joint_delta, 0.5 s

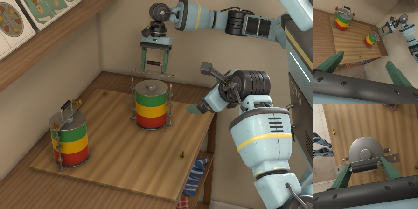R joints 70 64 -45 78 -89 92 -60, 503 -468 246, 13 32 -94, 93 -36 0, 73. L joints 77 44 -39 132 84 -71 -139, 391 71 438, 33 -77 -55, -71 -59 38, 110. Torso joints 497. Base. Camera 581 1141 1074, -5 -85 -53, -100 6 0

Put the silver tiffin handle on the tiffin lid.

R494478493508485479520490 L500500500500500500501500 B500500500
